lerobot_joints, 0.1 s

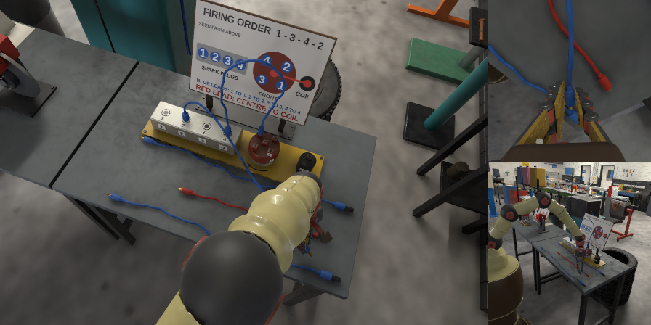R joints 12 36 23 82 -23 44 -53, 633 -207 63, -10 -26 -96, 85 -52 5, 15. Torso joints 253. Base. Camera 323 -82 993, 46 13 -88, 39 -92 7
{"j1.pos": 12.3, "j2.pos": 35.6, "j3.pos": 23.2, "j4.pos": 81.6, "j5.pos": -22.9, "j6.pos": 44.3, "j7.pos": -53.3, "grip.pos": 12, "t1.pos": 252.6, "forward.pos": 0.0, "left.pos": 0.0, "turn_left.pos": 0.0}

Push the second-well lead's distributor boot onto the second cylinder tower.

{"j1.pos": 11.4, "j2.pos": 30.0, "j3.pos": 24.3, "j4.pos": 85.2, "j5.pos": -23.3, "j6.pos": 39.8, "j7.pos": -48.6, "grip.pos": 0, "t1.pos": 252.6, "forward.pos": 0.2, "left.pos": 0.0, "turn_left.pos": 0.0}
